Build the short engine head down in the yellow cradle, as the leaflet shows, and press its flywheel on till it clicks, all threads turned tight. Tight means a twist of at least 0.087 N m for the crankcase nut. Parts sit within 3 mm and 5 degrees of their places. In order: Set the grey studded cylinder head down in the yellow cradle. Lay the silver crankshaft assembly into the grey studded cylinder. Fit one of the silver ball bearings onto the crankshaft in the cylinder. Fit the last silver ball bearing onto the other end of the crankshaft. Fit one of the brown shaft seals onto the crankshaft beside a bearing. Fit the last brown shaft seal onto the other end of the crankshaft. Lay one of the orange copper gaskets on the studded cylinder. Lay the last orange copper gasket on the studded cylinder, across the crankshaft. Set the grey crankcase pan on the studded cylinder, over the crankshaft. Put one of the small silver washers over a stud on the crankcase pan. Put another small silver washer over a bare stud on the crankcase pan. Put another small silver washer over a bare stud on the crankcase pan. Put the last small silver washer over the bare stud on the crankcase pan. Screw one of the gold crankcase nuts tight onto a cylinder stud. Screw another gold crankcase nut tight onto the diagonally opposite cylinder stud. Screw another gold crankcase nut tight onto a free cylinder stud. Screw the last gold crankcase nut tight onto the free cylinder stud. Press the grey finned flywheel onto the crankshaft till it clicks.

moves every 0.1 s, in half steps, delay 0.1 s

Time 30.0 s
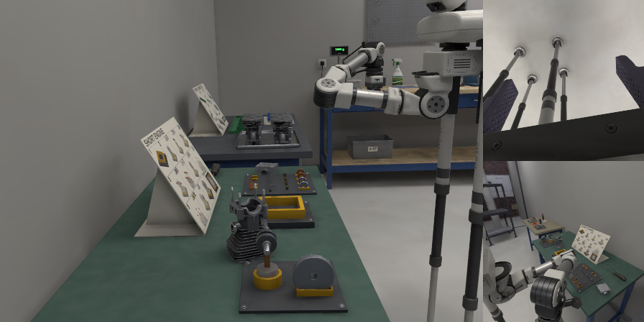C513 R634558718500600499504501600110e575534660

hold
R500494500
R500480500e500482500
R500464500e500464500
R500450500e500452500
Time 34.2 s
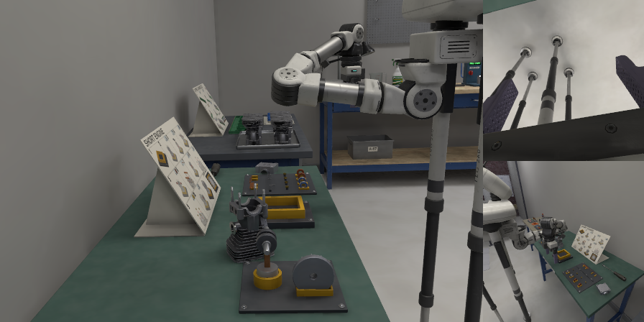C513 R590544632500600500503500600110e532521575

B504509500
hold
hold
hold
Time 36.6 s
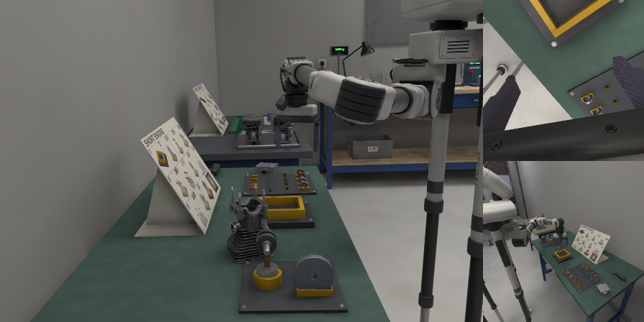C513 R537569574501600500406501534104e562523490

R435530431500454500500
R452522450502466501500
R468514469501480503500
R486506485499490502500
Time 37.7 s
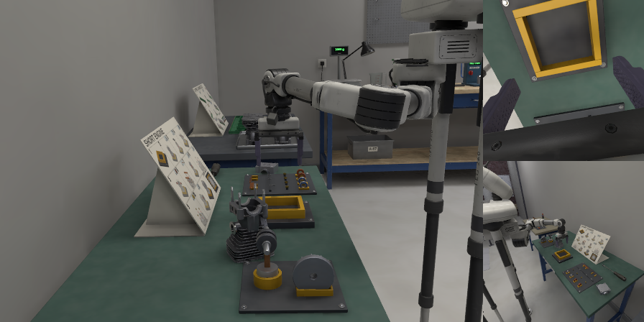C513 R524575561500600500400500503104e571526484

hold
hold
R493496488500498500500
R489492473500496500500
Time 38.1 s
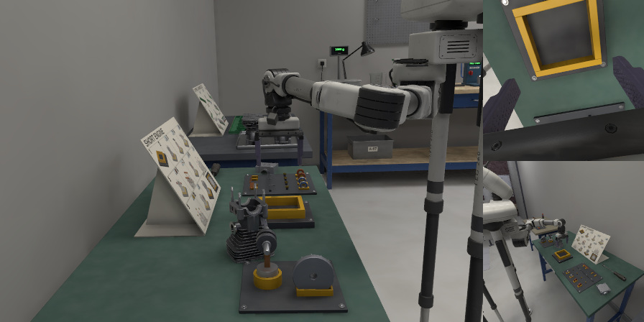C513 R524575561500600500400500503104e570526484

R479486446500490500500
R470482424500486500500
R461480405500480500500
R459480397500480500500
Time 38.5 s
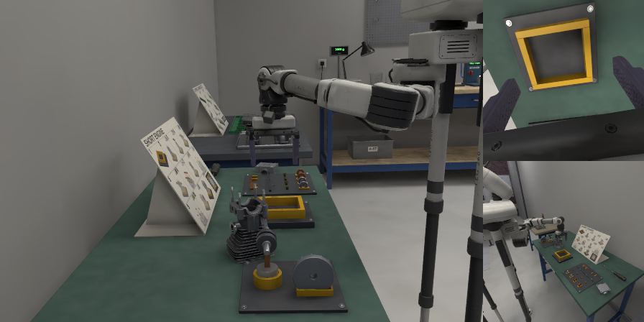C513 R518571546500600500400500493104e578525480

R457484393500478500500e536500483
R455490392499478502500e532502485
R455496392499478502500e524502490
R457498390497480501500e517502492
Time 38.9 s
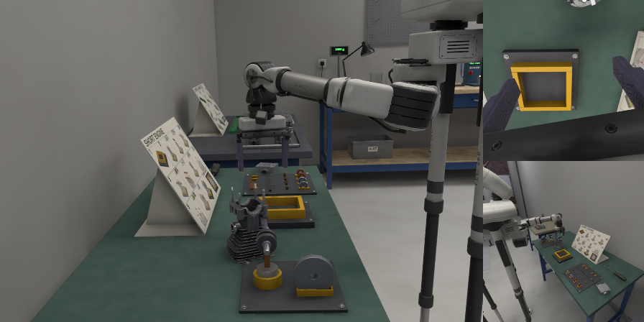C513 R511569527500600501402500480104e583525477

R459498397498480499500e513500495
R463500409500482500500
R472500435499488502500
R482500459499492502500
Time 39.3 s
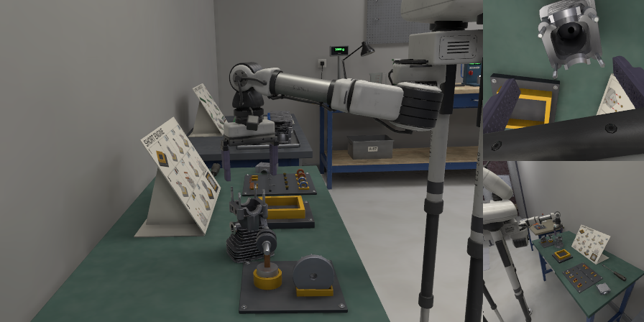C513 R503569508500600501405501467104e586525476

R491500482
hold
hold
hold
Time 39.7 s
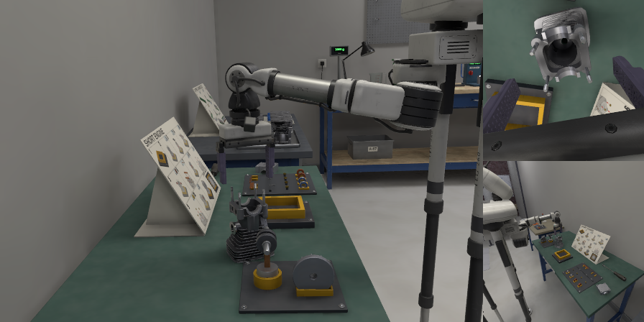C513 R501569504500600500406500465104e586525476

R502512501500500500488
R502526501
R500546500
R500556500
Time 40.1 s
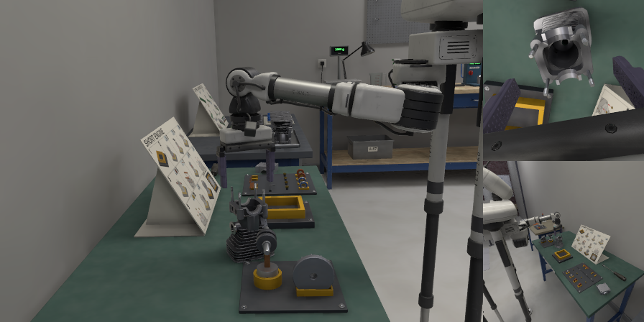C513 R501572504500600500406500465103e586526476

R500562500
R500558500
R500548500
R500534500
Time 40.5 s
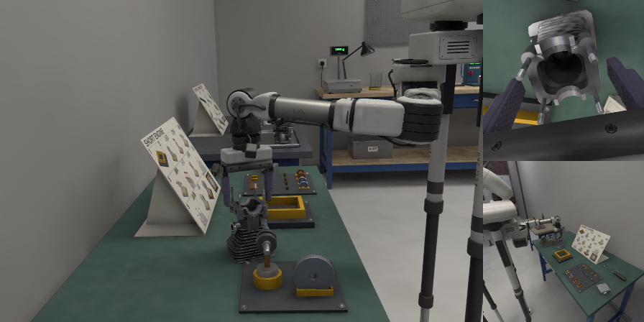C513 R501584504500600500406500465092e587532476

R500518500
hold
hold
R500500500498498499460
R500500500498498499460
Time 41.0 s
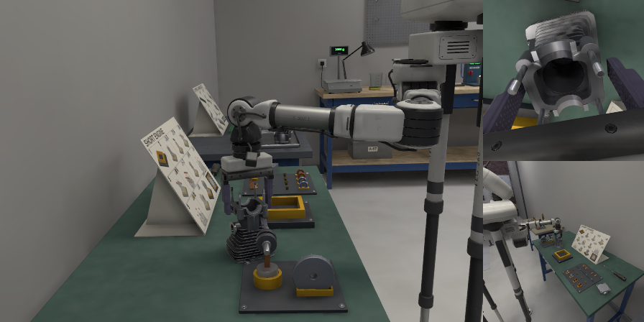C513 R501587504500600500406500465092e587534475

R500500500500500500460
hold
R500500500500500500460
R500500500500500500460
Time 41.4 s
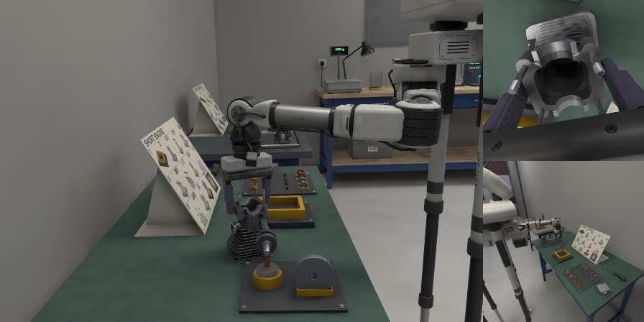C513 R501587504500600500406500465076e587534476

R500500500500500500490
R500500500500500500490
R500500500500500500490
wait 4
R500486500
R500470500
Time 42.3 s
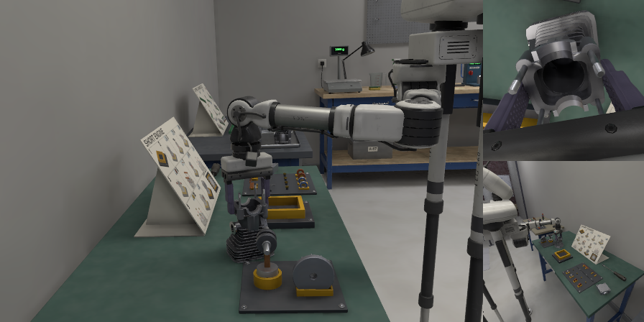C513 R501587504500600500406500465076e587534476

R501438506
R509414518499504502500
R524426550499512502500
R539456585499518502500e496486502
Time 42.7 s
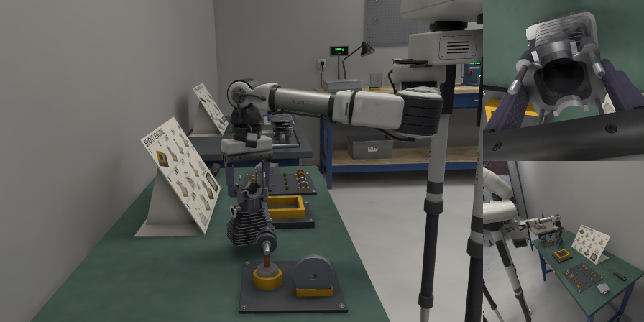C513 R503574508500600500405500468076e587527476

R547478605500522500500
R549482609500524500500
R551484610501524498500
R551484610501522498500
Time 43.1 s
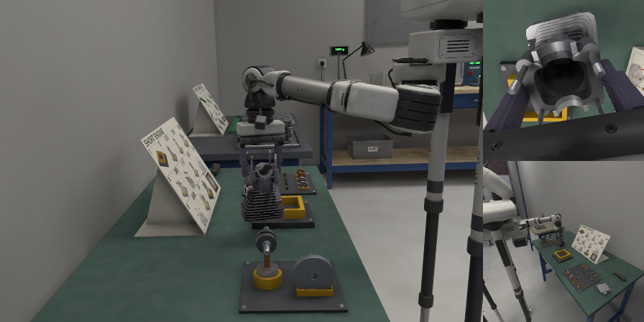C513 R512571527500600499402499481076e586526476

R549484609500522500500e471460517
R547486608500524500500e465452522
R546494599500522500500e463468523
R539504588500518500500e461488522
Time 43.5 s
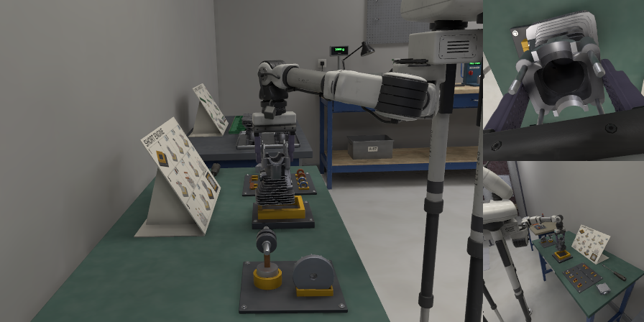C513 R522569549500600499400500497076e580520479

R525516556500512500500
R512522525
R502514504
R500504500
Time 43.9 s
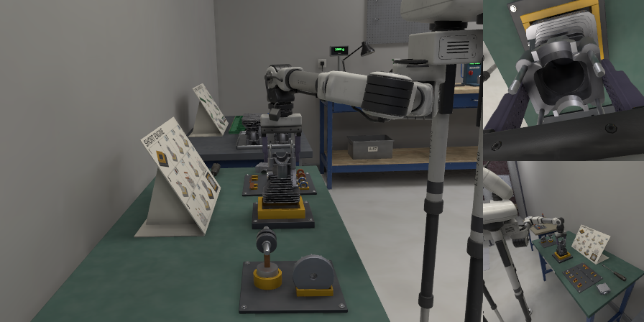C513 R526573558500600499400500504076e574520482

hold
hold
R500502500502500501500
R499510502
R500514500
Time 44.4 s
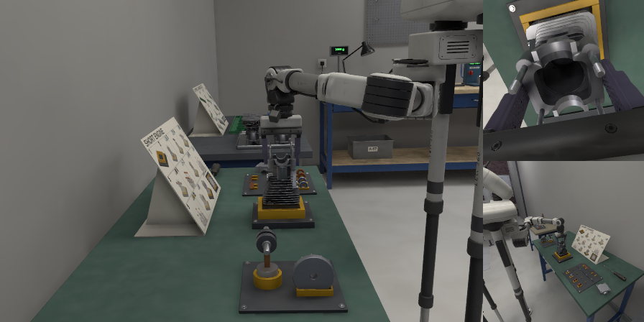C513 R526573558500600500400500504076e574521482

R500514500
R500516500
R500518500
R500522500
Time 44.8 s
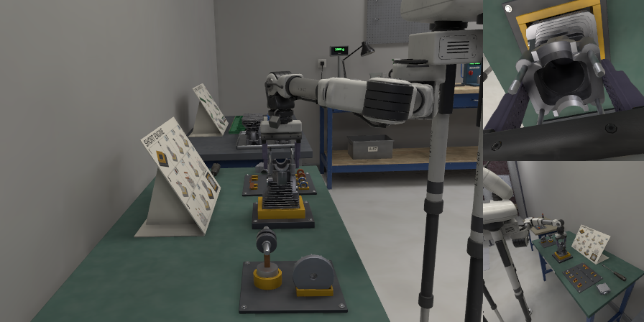C513 R526577558500600500400500504076e574523482

R500522500
R500518500
R500512500
hold
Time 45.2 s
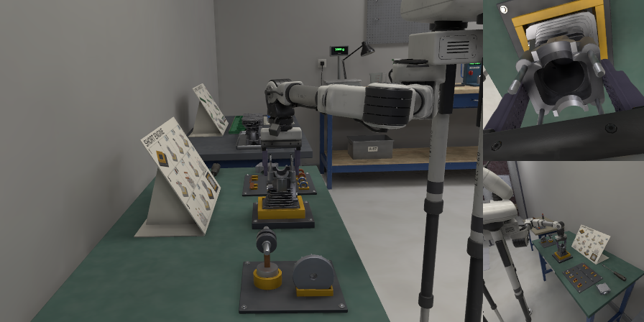C513 R526582559500600500400500504076e574525482

hold
R500506500501500503516
hold
hold
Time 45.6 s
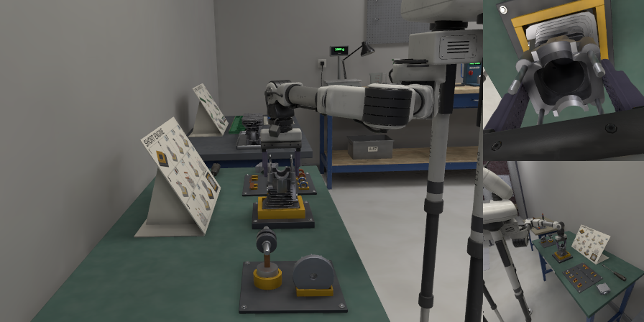C513 R526582559500600500400500504076e574525482

R500506500
hold
hold
R500496500
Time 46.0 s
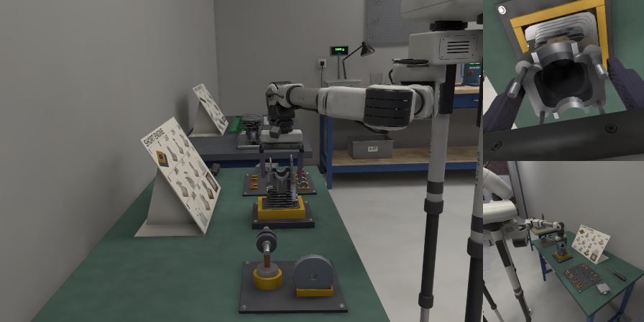C513 R526583559499600500400499504092e574526482

R500486500
R500472500
R500444500
R499424494500498500500
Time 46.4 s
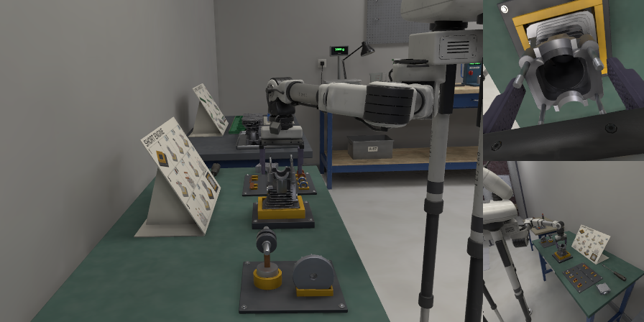C513 R526579559499600500400499504092e574524482

R496420471501486498500
R490434440501472498500
R486460411501458498500
R483486394500452500500
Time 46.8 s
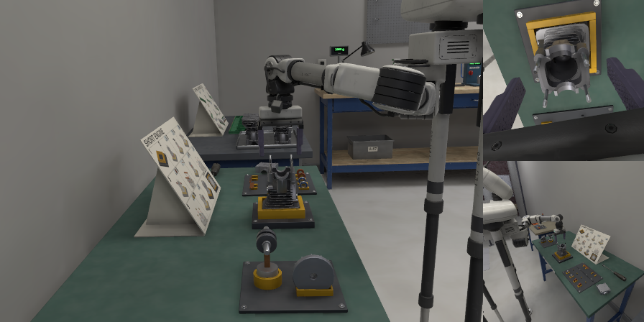C513 R524565551499600501400499491092e579517480

R482502385500448500500
R482506385500448500478
R482508385500446500500
R482510385498446499500
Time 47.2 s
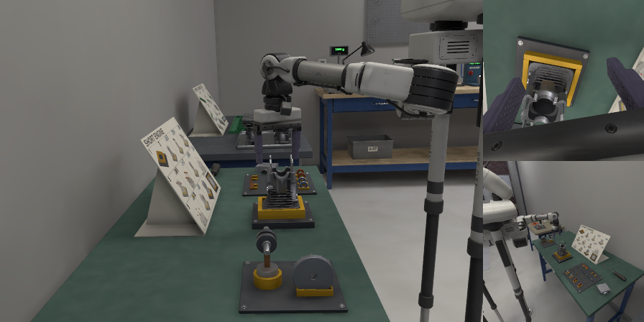C513 R521564528499600501410500456092e592517475

R482510385498448499500
R483510387500448500500
R483510387500448500500e527510492
R482510385500446500500e518508495
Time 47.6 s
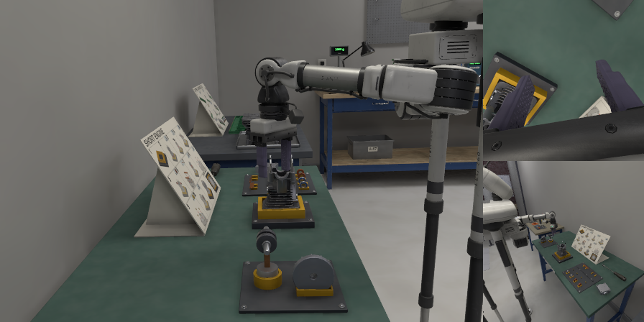C513 R517567505500600501432501426070e601518473

R482512385498446499500e509508497
R482512385498448499500
R482510388499448502500
R481512390499448502500
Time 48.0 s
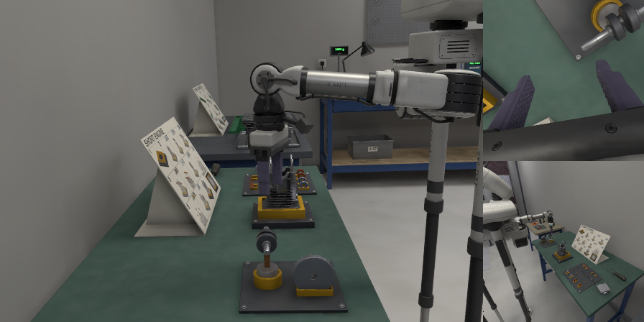C513 R514569481500600501464501407070e603519472

R484520399499454502500
R486528418498462499500
R491532450498476499500
R495528479
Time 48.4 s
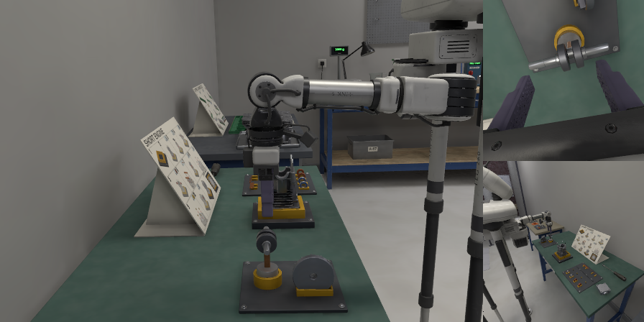C513 R511573463501600501494501400070e601521472

R498518496
R499508502
hold
hold
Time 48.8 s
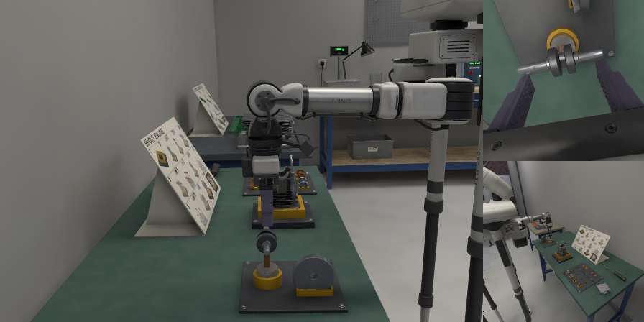C513 R511577461500600500496500400070e600523472

hold
R499510502500500500475
R499522502
R496534502
R496540502501500503500
